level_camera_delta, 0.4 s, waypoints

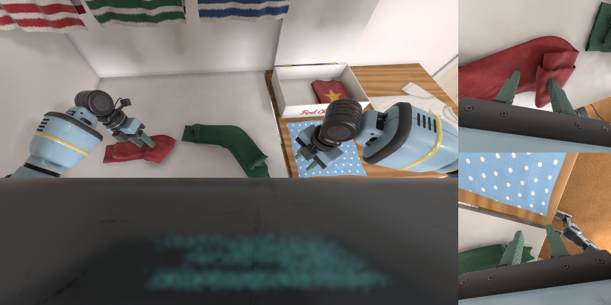R 243 514 243, 0 100 0, 54 1 -84, 40. L -314 572 342, 31 95 -8, 92 -32 -23, 50. Base. Head 0 62. Camera 729, 0 88 47, 100 0 0

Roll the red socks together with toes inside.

R500500500 L502478499504500515500 B500500500
